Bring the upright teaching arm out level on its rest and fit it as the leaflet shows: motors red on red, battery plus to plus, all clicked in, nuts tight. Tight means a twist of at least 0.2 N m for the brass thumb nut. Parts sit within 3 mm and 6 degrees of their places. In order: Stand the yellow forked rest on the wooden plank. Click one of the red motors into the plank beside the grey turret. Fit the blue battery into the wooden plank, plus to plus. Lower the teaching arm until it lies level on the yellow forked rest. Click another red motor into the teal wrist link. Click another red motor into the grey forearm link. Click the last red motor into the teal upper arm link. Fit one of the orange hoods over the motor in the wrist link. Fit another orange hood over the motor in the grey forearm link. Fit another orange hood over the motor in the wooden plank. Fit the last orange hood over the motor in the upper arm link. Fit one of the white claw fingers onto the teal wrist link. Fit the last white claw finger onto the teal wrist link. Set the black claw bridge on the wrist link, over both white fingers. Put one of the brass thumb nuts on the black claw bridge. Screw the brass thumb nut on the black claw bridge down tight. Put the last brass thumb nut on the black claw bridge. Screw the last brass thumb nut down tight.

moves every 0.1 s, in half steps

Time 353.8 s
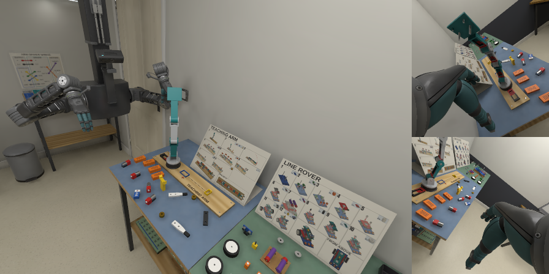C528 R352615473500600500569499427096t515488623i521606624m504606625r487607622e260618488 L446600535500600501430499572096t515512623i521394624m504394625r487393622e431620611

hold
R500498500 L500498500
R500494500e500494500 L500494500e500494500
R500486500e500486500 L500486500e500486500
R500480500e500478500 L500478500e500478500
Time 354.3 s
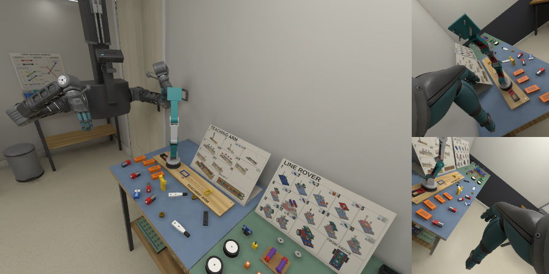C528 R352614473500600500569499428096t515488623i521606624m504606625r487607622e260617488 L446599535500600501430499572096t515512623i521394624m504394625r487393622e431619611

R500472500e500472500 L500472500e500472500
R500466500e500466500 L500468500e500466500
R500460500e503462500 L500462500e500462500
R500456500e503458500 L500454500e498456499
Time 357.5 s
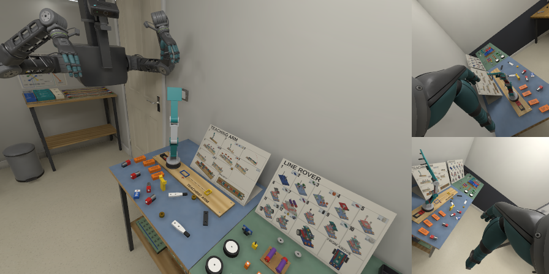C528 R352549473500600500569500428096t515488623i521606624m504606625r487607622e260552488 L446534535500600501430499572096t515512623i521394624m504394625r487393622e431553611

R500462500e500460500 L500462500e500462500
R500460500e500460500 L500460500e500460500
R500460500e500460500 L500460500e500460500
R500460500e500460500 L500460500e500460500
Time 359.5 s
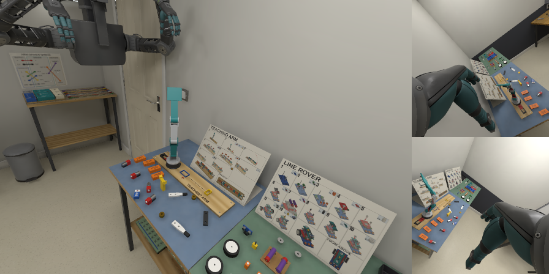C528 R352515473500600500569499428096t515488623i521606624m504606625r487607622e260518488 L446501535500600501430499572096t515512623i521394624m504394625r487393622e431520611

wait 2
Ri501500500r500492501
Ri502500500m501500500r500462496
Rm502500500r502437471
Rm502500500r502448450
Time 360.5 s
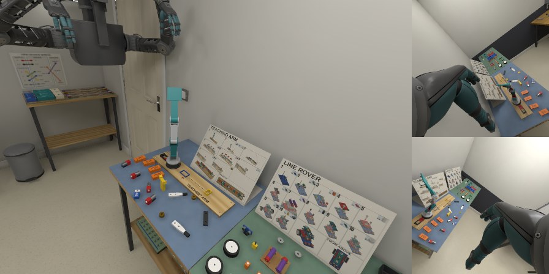C528 R352515473500600500569499428096t515488623i524605624m506606625r490540568e260518488 L446500535500600501430499572096t515512623i521394624m504394625r487393622e431520611

L502504491
Rr500500499 L504514478500500497500e504494508
L508530460502500494500e502492504
L513542444503500492500
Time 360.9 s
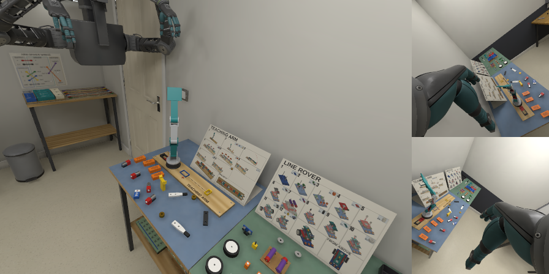C528 R352515473500600500569499428096t515488623i524605624m506606625r490540566e260518488 L447503531502600501430501572096t515512623i521394624m504394625r487393622e431519612

L514552425503500490500
L518560418503500487500
L518562413503500487500e476498466
L517564412503500487500e473494467
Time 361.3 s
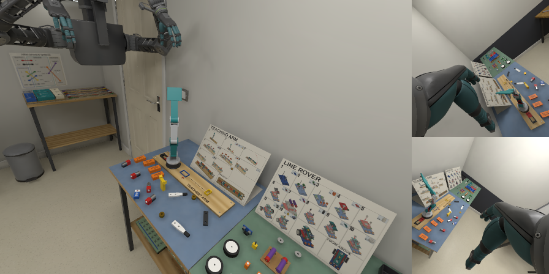C528 R352515473500600500569499428096t515488623i524605624m506606625r490540566e260518488 L450513517509600504431503572096t515512623i521394624m504394625r487393622e427520605

L518562411502500484500e464492458
L518562411503500482500e453492449
L516560414502500484500
L514558420502500484500
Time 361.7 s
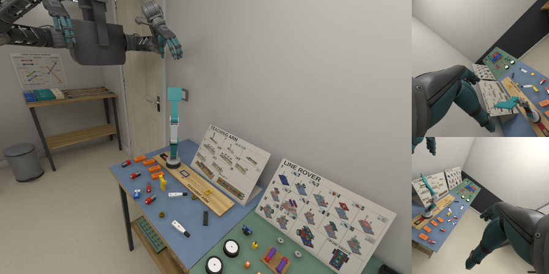C528 R352515473500600500569499428096t515488623i524605624m506606625r490540566e260518488 L455528497520598507431509572096t515512623i521394624m504394625r487393622e417518595

L512550431501502486500e439480451
L509536446501502488500e439474461
L509520469e455480473
L502508484498500496500
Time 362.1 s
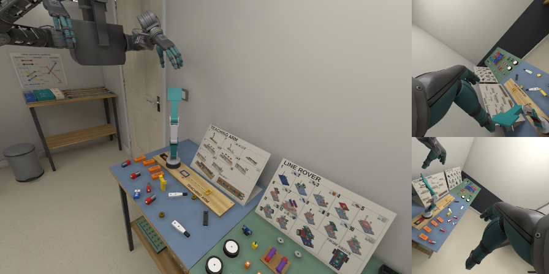C528 R352515473500600500569499428096t515488623i524605624m506606625r490540566e260518488 L457536486527596509433513573096t515512623i521394624m504394625r487393622e405513586

hold
hold
L500500500500500500500
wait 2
B502500500
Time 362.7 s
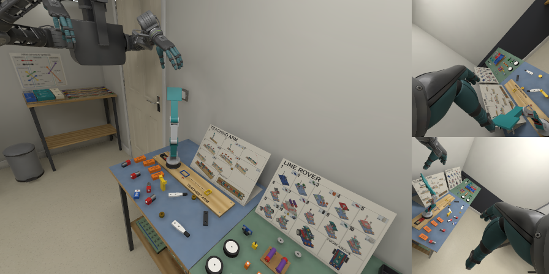C528 R352515473500600500569499428096t515488623i524605624m506606625r490540566e260518488 L457536486528596508433514573096t515512623i521394624m504394625r487393622e405513586

B506500502
B513500503
B521500505
B529500507
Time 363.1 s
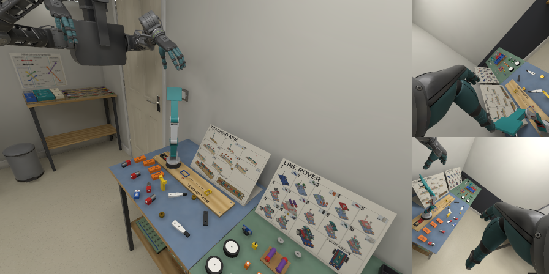C528 R356515470500600500569500428096t515488623i524605624m506606625r490540566e264518484 L462536484528596508432514572096t515512623i521394624m504394625r487393622e408513583

B536500509
B542500510
B548499511
B553498513
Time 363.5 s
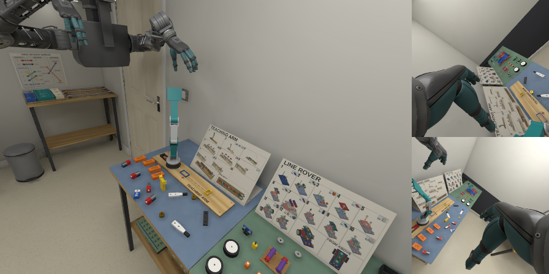C528 R370515461500600500571499430096t515488623i524605624m506606625r490540566e279518471 L475536477528596509430514570096t515512623i521394624m504394625r487393622e421513574

B558498514
B563498515
B567497516
B571495517
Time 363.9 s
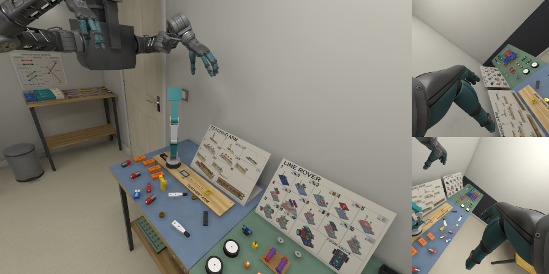C528 R396515443500600500574500433096t515488623i524605624m506606625r490540566e303518451 L500536464528596510427514567096t515512623i521394624m504394625r487393622e440513560

B573494518
B575494518
B576493519
B576491519
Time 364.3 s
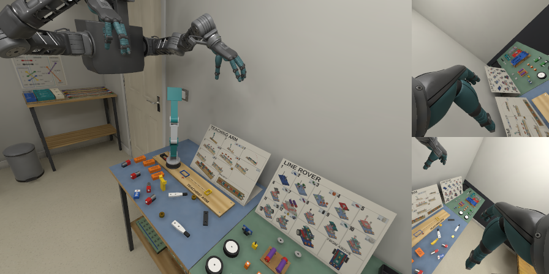C528 R425515424500600500578500437096t515488623i524605624m506606625r490540566e331518427 L528536451527596511424514563096t515512623i521394624m504394625r487393622e463513543

B575490518
B574489518
B572489518
B570489517
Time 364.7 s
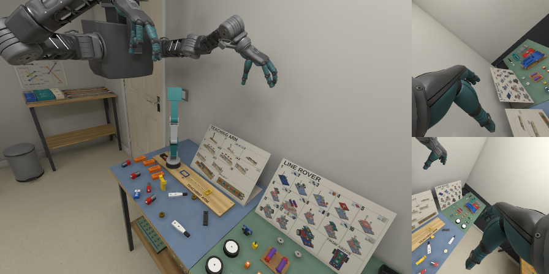C528 R454515405500600500581500441096t515488623i524605624m506606625r490540566e360518403 L555536437526596513421514559096t515512623i521394624m504394625r487393622e485513526

B566488516
B562487515
B557488514
B553489513
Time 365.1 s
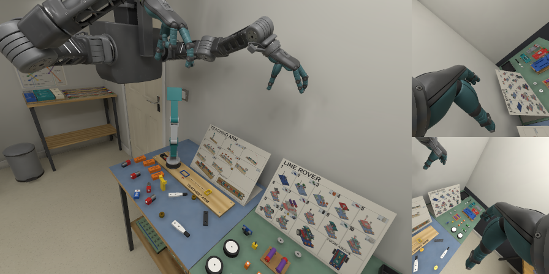C528 R478515389500600500583500445096t515488623i524605624m506606625r490540566e385518383 L578536425526596514418514556096t515512623i521394624m504394625r487393622e504513511

B547490512
B541490510
B534491509
B527493507
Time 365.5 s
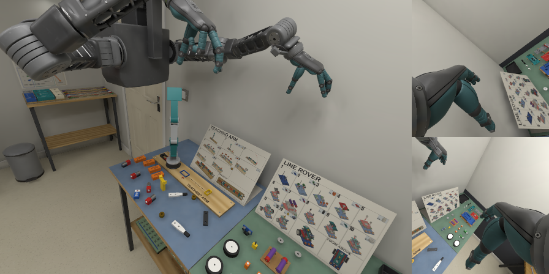C528 R495515378500600500585500448096t515488623i524605624m506606625r490540566e401518369 L593536418525596515416514553096t515512623i521394624m504394625r487393622e517513501

B520495505
B513497503
B507498502
hold
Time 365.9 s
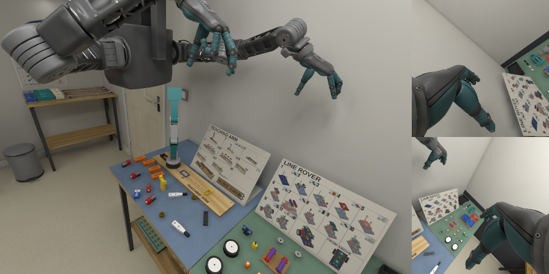C528 R501515375501600500586499448096t515488623i524605624m506606625r490540566e407518365 L599536415525596515416514552096t515512623i521394624m504394625r487393622e521513498

hold
hold
hold
hold
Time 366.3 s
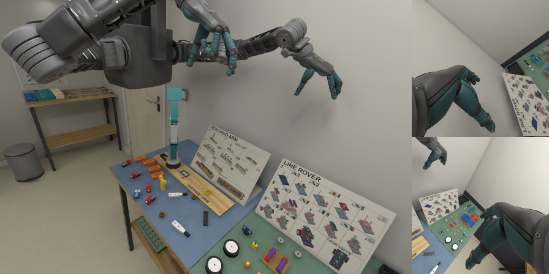C528 R501515375500600500586499449096t515488623i524605624m506606625r490540566e407518365 L599536415525596515416514552096t515512623i521394624m504394625r487393622e521513498

hold
R502504503503500500500
R506514508507500500500
R512526516513500498500
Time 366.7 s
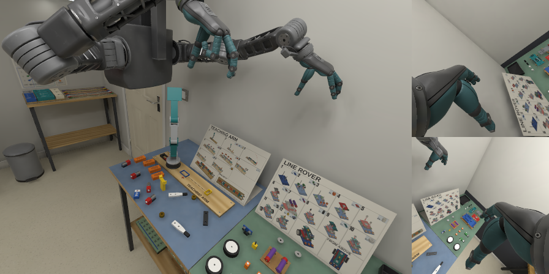C528 R502517376501600503586501449096t515488623i524605624m506606625r490540566e408519364 L599536415525596515416514552096t515512623i521394624m504394625r487393622e521513498

R517538525520502497500
R519550536528504497500
R521558544535504496500
R521566552542506499500e494528499
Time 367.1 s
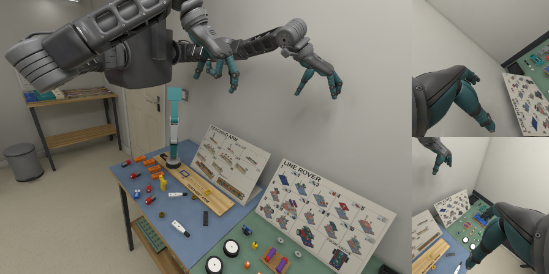C528 R506528384503597524585510448096t515488623i524605624m506606625r490540566e407523364 L599536415525596515416514552096t515512623i521394624m504394625r487393622e521513498

R520574560550510500500e490530500
R520578570558514501500e484536499
R515578576565518503500e484544502
R512578582572522508500e485548504
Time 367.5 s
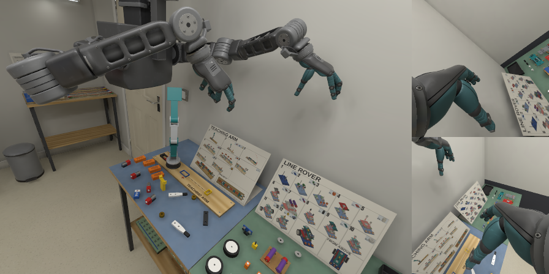C528 R510543401506579561579534448096t515488623i524605624m506606625r490540566e405531364 L599536415525596515416514552096t515512623i521394624m504394625r487393622e521514497

R508574587578526514500e481544504
R504572585584532519500e476544505
R500564583589538525500
R498560577594542534500
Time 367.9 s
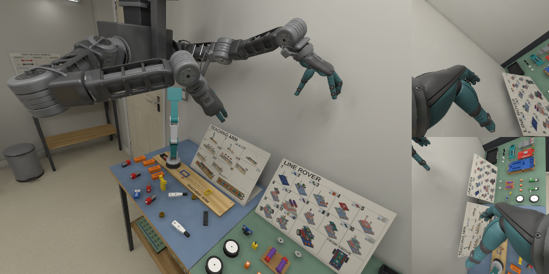C528 R511555419517532593560572464096t515488623i524605624m506606625r490540566e401540365 L599536415525596515416514552096t515512623i521394624m504394625r487393622e521513498

R496558568597546542500
R497556555597550549500
R496558541601554557500
R493564528601556564500
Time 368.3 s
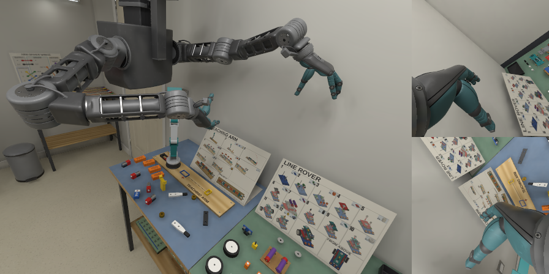C528 R512565430550478583522597512096t515488623i524605624m506606625r490540566e393550368 L599536415525596515416514552096t515512623i521394624m504394625r487393622e521513498

R490574517600558570500
R486584508598558574500
R477598500596560578500e451530522
R468610497596560580500e450528523
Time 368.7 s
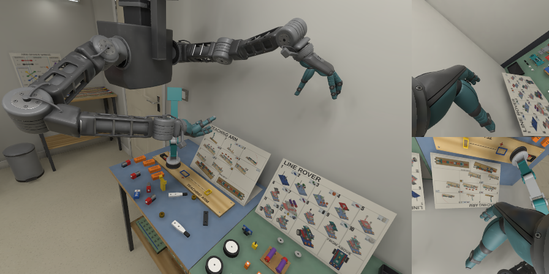C528 R510583429591474532494569572096t515488623i524605624m506606625r490540566e384556372 L599536415525596515416514552096t515512623i521394624m504394625r487393622e521513498

R453620498593560583500e450522523
R440628500589560581500
R427630503583558580500
R413630511578558579500
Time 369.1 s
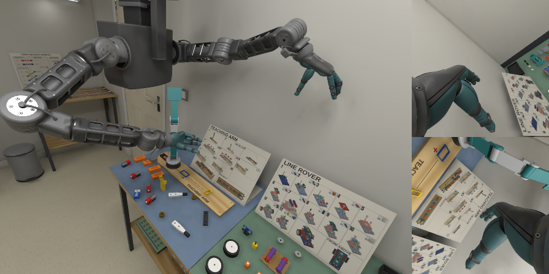C528 R497611428596525488509511599096t515488623i524605624m506606625r490540566e374560377 L599536415525596515416514552096t515512623i521394624m504394625r487393622e521513498

R402624516572556578500
R392616526565556576500
R387604530557554572500
R385592534551550567500e471494512
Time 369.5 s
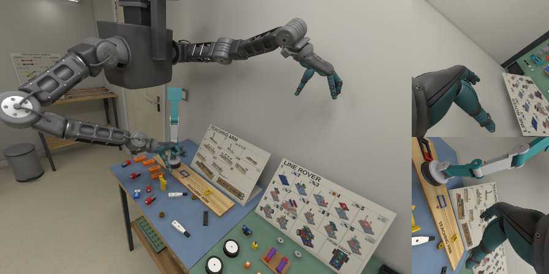C528 R477634432566572479545484588096t515488623i524605624m506606625r490540566e365561381 L599536415525596515416514552096t515512623i521394624m504394625r487393622e521513498

R387578536545546563500
R392562536538542557500
R398550537531538551500
R408538534527532545500
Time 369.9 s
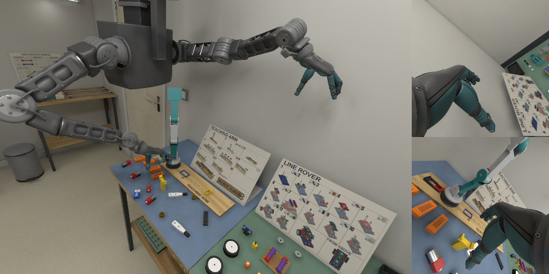C528 R450650440522597490578489562096t515488623i524605624m506606625r490540566e360559383 L599536415525596515416514552096t515512623i521394624m504394625r487393622e521513498

R423528528521526537500
R440520523516520531500
R456514518511514522500
R474508512505510514500
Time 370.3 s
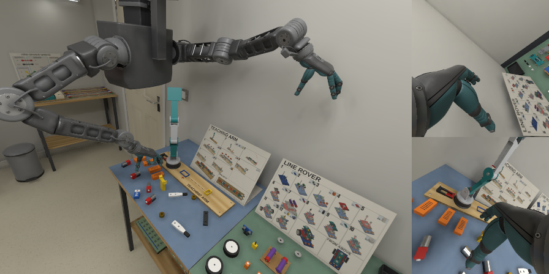C528 R438654445502600499586499550096t515488623i524605624m506606625r490540566e358558384 L599536415525596515416514552096t515512623i521394624m504394625r487393622e521513498

R488504504502504506500
R497500502
hold
hold
hold
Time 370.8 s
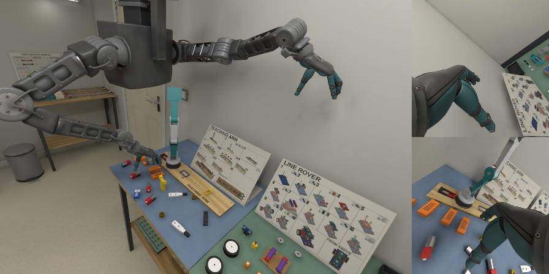C528 R437654446500600500587500549096t515488623i524605624m506606625r490540566e358558384 L599536415525596515416514552096t515512623i521394624m504394625r487393622e521513498

R503500498
R511504492
R524506485498498501500
R537508477498494501500
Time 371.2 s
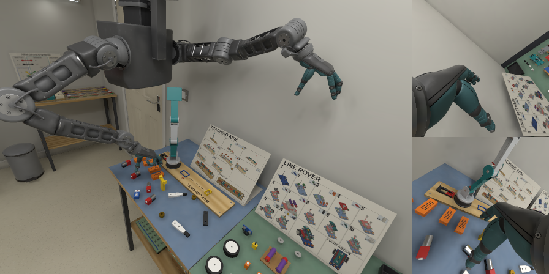C528 R439655444500600499587500550096t515488623i524605624m506606625r490540566e359559383 L599536415525596515416514552096t515512623i521394624m504394625r487393622e521513498

R548508471498492501500e530518493
R556506468498492501500e534520492
R561500471501490502500e538518491
R562494473502490499500
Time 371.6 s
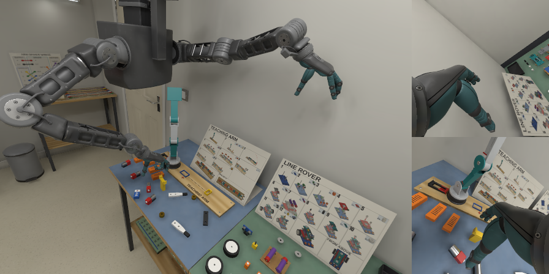C528 R450656438499600499584502555096t515488623i524605624m506606625r490540566e366562381 L599536415525596515416514552096t515512623i521394624m504394625r487393622e521513498

R555492476502492499500
R542492483502494499500
R527494489502494499500
R512496496
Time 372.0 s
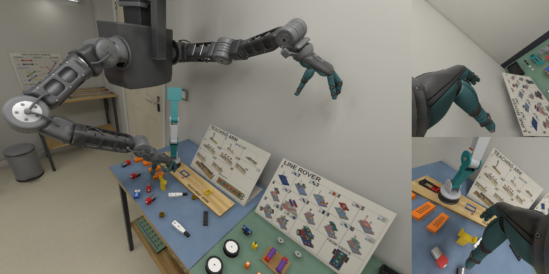C528 R459655434500600500581500559096t515488623i524605624m506606625r490540566e372564380 L599536415525596515416514552096t515512623i521394624m504394625r487393622e522513498

hold
R500500500
hold
Rt500504501i500494501m500495500
R500504503t500512501i500485501m500488500
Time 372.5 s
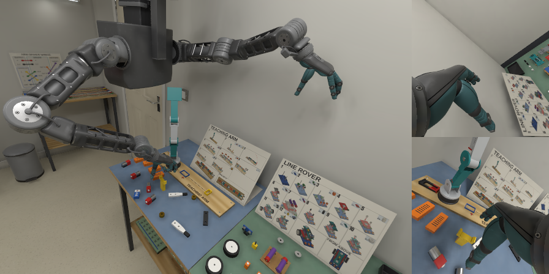C528 R459655434500600500580500560096t515489623i524604625m506605625r490540566e372564379 L599536415525596515416514552096t515512623i521394624m504394625r487393622e522513498

R498510504i500486501m500488500
R496512505t500513500i500489500m500488500
R498512504t500512500i500489500m500488500
R498514504t500513500i500489500m500488500
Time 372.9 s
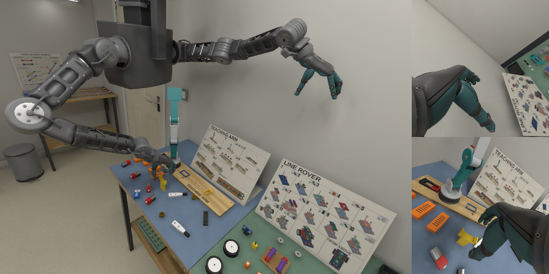C528 R459657435500600500580500560068t515505624i524586626m506589625r490540566e372565380 L599536415525596515416514552096t515512623i521394624m504394625r487393622e522513498

R498514504t500513500i500489500m500488500
R498512504t500511500i500488500m500488500
R498512504t500510500i500493500m500488500
R498514504t500509500i500494500m500495500
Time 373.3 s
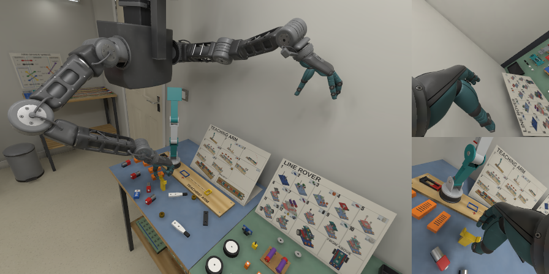C528 R459659436500600500580500560038t515519624i524572626m506573625r490540566e373567381 L599536415525596515416514552096t515512623i521394624m504394625r487393622e522513498

R498514504t500502500m500495500
R498512504t500503500
R499512506t500504499i500496499m500496499
R499512506t500502500i500499500m500499500
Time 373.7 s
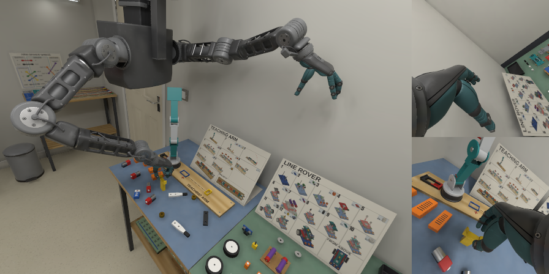C528 R458662437500600500580500560029t515525624i524568626m506568625r490540566e373568382 L599536415525596515416514552096t515512623i521394624m504394625r487393622e522513498

R500514503
R498518501
R500524503
R500528503
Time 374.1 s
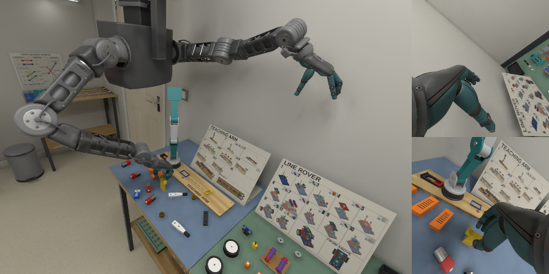C528 R458666437500600500580500560028t515525624i524568626m506568625r490540566e374570383 L599536415525596515416514552096t515512623i521394624m504394625r487393622e522513498

R501530502
R500522500
hold
hold
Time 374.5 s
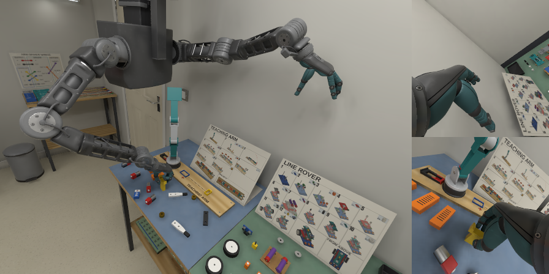C528 R458670438500600500580500560028t515525624i524568626m506568625r490540566e375573385 L599536415525596515416514552096t515512623i521394624m504394625r487393622e522513498

hold
Rt500505500i500494500m500495500
hold
Rt500505500i500493500m500495500
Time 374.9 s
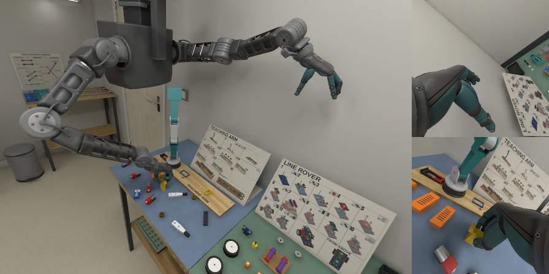C528 R458670438500600500580500560021t515529624i524564626m506564626r490540566e375573385 L599536415525596515416514552096t515512623i521394624m504394625r487393622e522513498

Rt500504500i500493500m500495500
Rt500504500i500493500m500495500
Rt500502500i500497499m500494500
Rt500499500i500499499m500494500
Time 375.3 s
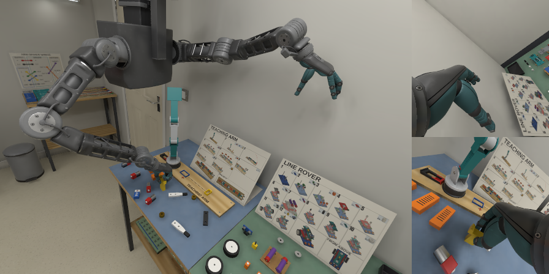C528 R458670438500600500580500560014t515530625i524558626m506559626r490540566e375573385 L599536415525596515416514552096t515512623i521394624m504394625r487393622e522513498

Rt501510497i499493498m500497498r500500499
Rt502521493i498489497m500494496r500500497
Rt503529489i497486495m499490494
R500492500i497486494r500500497
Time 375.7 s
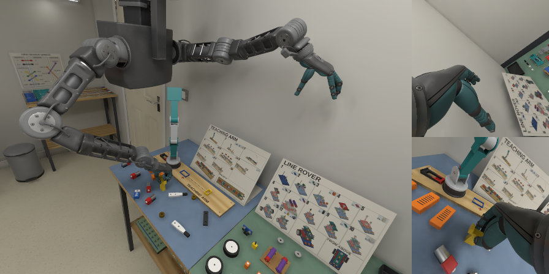C528 R458670438500600500580500560011t515532624i524557626m506558625r490540563e375573385 L599536415525596515416514552096t515512623i521394624m504394625r487393622e522513498

R500474500t503526490i497485494m499488494r500500497
R514460499500510500500
R542456496500528500500r500500497
R569462495500548500500
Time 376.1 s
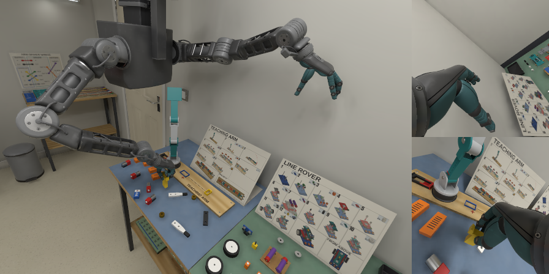C528 R464662437500600500587500549011t514532624i525556626m506558625r490540560e373572385 L599536415525596515416514552096t515512623i521394624m504394625r487393622e522513498

R587476492500560500500t504526490r500501497
R593488490500566500500
R596492488500568500500
R597492489500568500500r500501499
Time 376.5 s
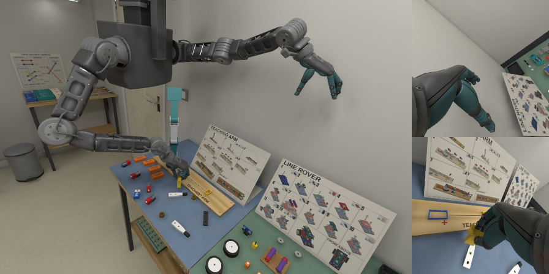C528 R482660435500600501600500505011t514532624i525556626m506558625r490541557e374587400 L599536415525596515416514552096t515512623i521394624m504394625r487393622e522513498

R597492489500568500500
R598492491500570500500
R598492491500570500500t505526490r500501499
R598492491500568500500
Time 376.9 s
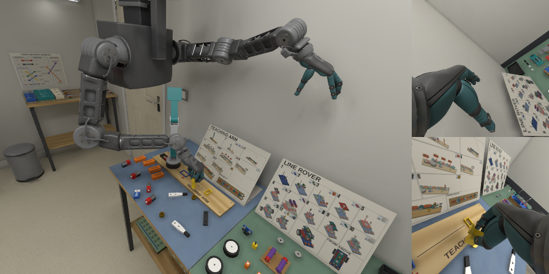C528 R502658433500600502590501457011t515532624i525556626m506558625r490542556e387601422 L599536415525596515416514552096t515512623i521394624m504394625r487393622e522513498

R596494490500564500500e607526575
R582498493497556500500e604508534
R559508495497540500500e581498504
R533512497498524501500e550494493
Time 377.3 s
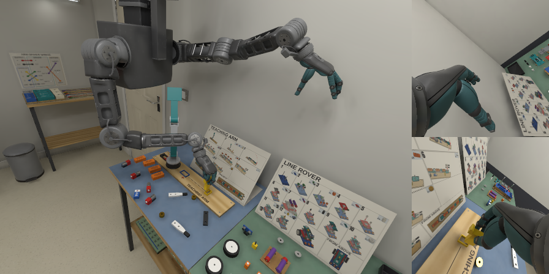C528 R517659431501600502570501428011t515532624i525556626m506558625r490543556e407604431 L599536415525596515416514552096t515512623i521394624m504394625r487393622e521513498

R512510499500510500500
Ri495485494
hold
hold
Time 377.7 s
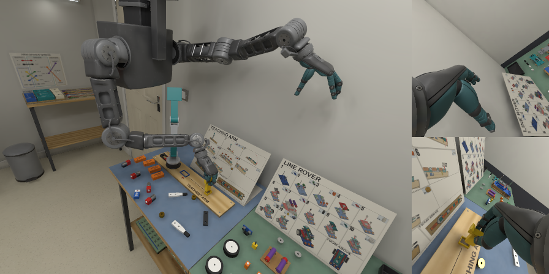C528 R517659431501600502568500427011t515532624i523557626m506558625r490543556e410603431 L599536415525596515416514552096t515512623i521394624m504394625r487393622e521513498

R504514505499506498500e506498495
R506526508498510497500m500490495e514496492
R505528506498508497500e514496495
R501524502
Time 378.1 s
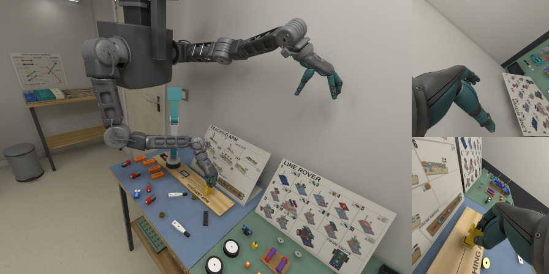C528 R518664432503600500564498423011t515532624i523557626m506558625r490543556e412603430 L599536415525596515416514552096t515512623i521394624m504394625r487393622e521513498

R497522500
R494526499
R488532497
R484538495500502503500t502526490i498485494m499490495
